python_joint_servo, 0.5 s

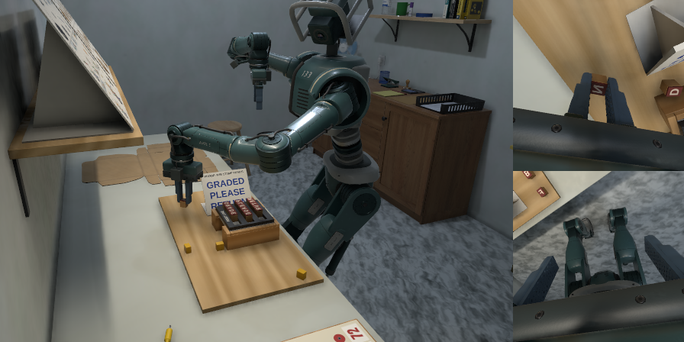R joints 105 24 -74 125 -66 99 -76, 272 -50 290, 0 0 -100, 0 -100 0, 110. L joints 67 44 -71 85 73 -91 104, 519 263 65, 1 0 -100, -92 40 -1, 19. Torso joints 384. Base. Camera 386 1398 628, -7 -92 -39, -100 7 1
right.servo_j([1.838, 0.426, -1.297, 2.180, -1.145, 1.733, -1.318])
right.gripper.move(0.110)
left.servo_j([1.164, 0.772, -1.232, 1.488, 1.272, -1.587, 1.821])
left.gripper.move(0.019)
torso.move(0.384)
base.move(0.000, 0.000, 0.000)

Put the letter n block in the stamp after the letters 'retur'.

right.servo_j([1.837, 0.426, -1.298, 2.182, -1.148, 1.732, -1.317])
left.servo_j([1.194, 1.172, -1.231, 1.908, 1.436, -1.608, 0.808])
left.gripper.move(0.009)
torso.move(0.385)
